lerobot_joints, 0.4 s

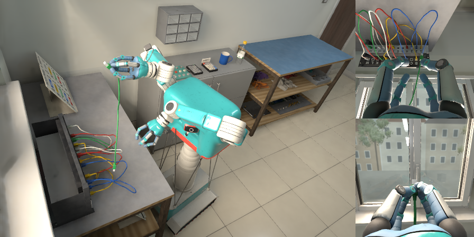R joints 150 25 -96 57 43 -75 -145, 577 -19 689, 93 -24 28, 2 -73 -68, 2, tips 0 0 121, 6 0 124, 0 15 123, -15 0 123. L joints 137 48 -96 118 82 -64 48, 465 28 276, 68 -17 -71, -33 80 -50, 36, tips 0 25 123, 25 0 123, 0 -25 123, -25 0 123. Torso joints 295. Base. Camera 992 663 1164, -58 -49 -66, -73 67 14
{"right_j1.pos": 150.0, "right_j2.pos": 25.1, "right_j3.pos": -96.3, "right_j4.pos": 56.9, "right_j5.pos": 42.7, "right_j6.pos": -75.0, "right_j7.pos": -144.6, "right_grip.pos": 2, "right_thumb_x.pos": 0.0, "right_thumb_y.pos": -0.3, "right_thumb_z.pos": 120.6, "right_index_x.pos": 6.2, "right_index_y.pos": 0.0, "right_index_z.pos": 124.2, "right_middle_x.pos": 0.0, "right_middle_y.pos": 15.0, "right_middle_z.pos": 122.7, "right_ring_x.pos": -15.2, "right_ring_y.pos": 0.0, "right_ring_z.pos": 122.7, "left_j1.pos": 136.8, "left_j2.pos": 47.9, "left_j3.pos": -95.7, "left_j4.pos": 117.9, "left_j5.pos": 81.6, "left_j6.pos": -64.2, "left_j7.pos": 47.6, "left_grip.pos": 28, "left_thumb_x.pos": 0.0, "left_thumb_y.pos": 24.8, "left_thumb_z.pos": 123.2, "left_index_x.pos": 24.6, "left_index_y.pos": 0.0, "left_index_z.pos": 123.3, "left_middle_x.pos": 0.0, "left_middle_y.pos": -24.6, "left_middle_z.pos": 123.1, "left_ring_x.pos": -24.8, "left_ring_y.pos": 0.0, "left_ring_z.pos": 123.2, "t1.pos": 294.6, "forward.pos": 0.0, "left.pos": 0.0, "turn_left.pos": 0.0}

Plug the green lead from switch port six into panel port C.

{"right_j1.pos": 150.0, "right_j2.pos": 25.2, "right_j3.pos": -96.3, "right_j4.pos": 57.1, "right_j5.pos": 42.7, "right_j6.pos": -75.0, "right_j7.pos": -144.5, "right_grip.pos": 0, "right_thumb_x.pos": 0.0, "right_thumb_y.pos": 15.7, "right_thumb_z.pos": 108.6, "right_index_x.pos": -25.0, "right_index_y.pos": 0.0, "right_index_z.pos": 99.1, "right_middle_x.pos": 0.0, "right_middle_y.pos": -13.0, "right_middle_z.pos": 103.7, "right_ring_x.pos": 12.9, "right_ring_y.pos": 0.0, "right_ring_z.pos": 103.7, "left_j1.pos": 136.4, "left_j2.pos": 45.5, "left_j3.pos": -95.5, "left_j4.pos": 115.3, "left_j5.pos": 81.1, "left_j6.pos": -64.3, "left_j7.pos": 47.5, "left_grip.pos": 28, "left_thumb_x.pos": 0.0, "left_thumb_y.pos": 24.8, "left_thumb_z.pos": 123.1, "left_index_x.pos": 24.7, "left_index_y.pos": 0.0, "left_index_z.pos": 123.3, "left_middle_x.pos": 0.0, "left_middle_y.pos": -24.6, "left_middle_z.pos": 123.1, "left_ring_x.pos": -24.9, "left_ring_y.pos": 0.0, "left_ring_z.pos": 123.2, "t1.pos": 294.6, "forward.pos": 0.0, "left.pos": 0.0, "turn_left.pos": 0.0}
